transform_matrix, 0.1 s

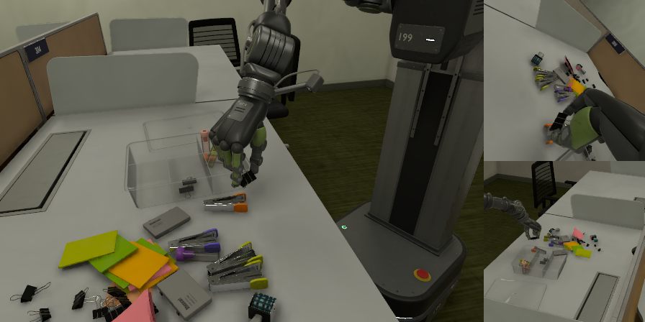R 614 -15 80, -7 1 -100, 98 19 -7, 19, tips 17 28 113, 17 77 113, 7 50 63, -12 47 57, -26 45 52. Camera 912 377 381, -52 -70 -49, -79 61 -3
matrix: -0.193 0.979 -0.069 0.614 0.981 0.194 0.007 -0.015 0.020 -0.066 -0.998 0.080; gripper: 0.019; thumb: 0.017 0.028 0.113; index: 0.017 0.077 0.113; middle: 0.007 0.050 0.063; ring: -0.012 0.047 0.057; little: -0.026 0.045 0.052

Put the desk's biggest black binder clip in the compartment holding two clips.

matrix: -0.353 0.934 -0.054 0.619 0.936 0.352 -0.030 -0.035 -0.009 -0.061 -0.998 0.084; gripper: 0.004; thumb: 0.018 0.039 0.110; index: 0.018 0.067 0.113; middle: 0.007 0.051 0.063; little: -0.026 0.045 0.053
